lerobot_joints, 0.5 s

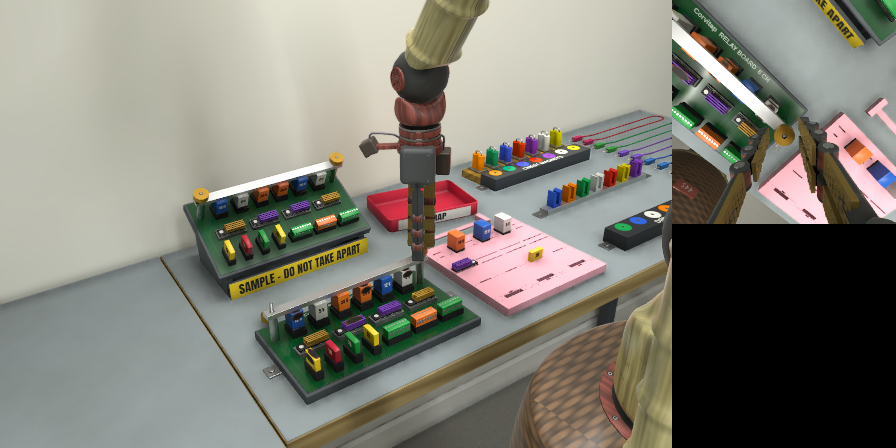R joints 6 7 37 100 0 36 130, 519 -46 97, 0 0 -100, 71 -71 0, 38. Torso joints 258. Base. Camera -160 514 589, 77 -45 -46, -53 -84 -6
{"j1.pos": 5.5, "j2.pos": 6.8, "j3.pos": 36.6, "j4.pos": 100.4, "j5.pos": 0.0, "j6.pos": 36.3, "j7.pos": 129.6, "grip.pos": 29, "t1.pos": 258.1, "forward.pos": 0.0, "left.pos": 0.0, "turn_left.pos": 0.0}

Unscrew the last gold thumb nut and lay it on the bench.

{"j1.pos": 5.5, "j2.pos": 6.9, "j3.pos": 36.5, "j4.pos": 100.3, "j5.pos": -0.1, "j6.pos": 36.6, "j7.pos": 129.7, "grip.pos": 11, "t1.pos": 258.1, "forward.pos": 0.1, "left.pos": -0.2, "turn_left.pos": 0.0}
